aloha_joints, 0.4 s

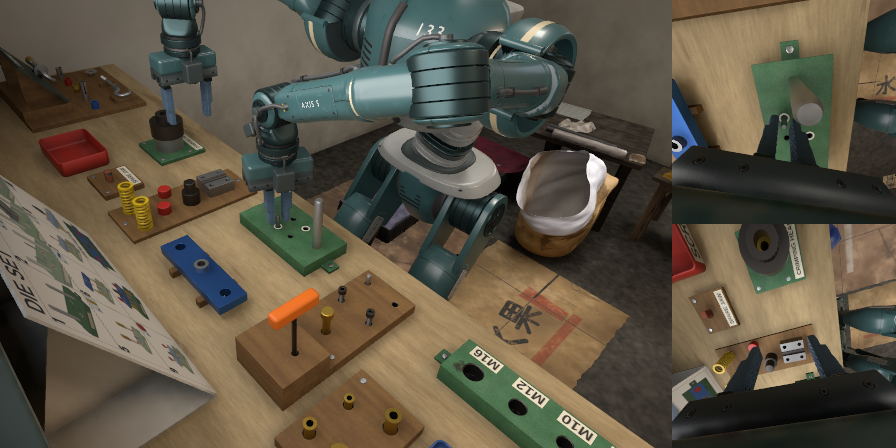R joints 126 63 -123 119 -77 83 -37, 388 -282 145, 0 -1 -100, -100 4 0, 64. L joints 105 9 -115 104 101 -66 159, 375 -12 51, 0 0 -100, -94 33 0, 16. Torso joints 351. Base. Camera 796 547 573, -57 -55 -61, -74 67 7
[1.839, 0.165, -1.999, 1.813, 1.755, -1.147, 2.782, 0.15, 2.191, 1.097, -2.140, 2.075, -1.347, 1.449, -0.646, 0.58, 0.351, 0.000, 0.000, 0.000]

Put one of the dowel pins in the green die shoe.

[1.874, 0.169, -1.990, 1.819, 1.792, -1.157, 2.771, 0.00, 2.189, 1.097, -2.141, 2.075, -1.349, 1.448, -0.646, 0.58, 0.351, 0.000, 0.000, 0.000]
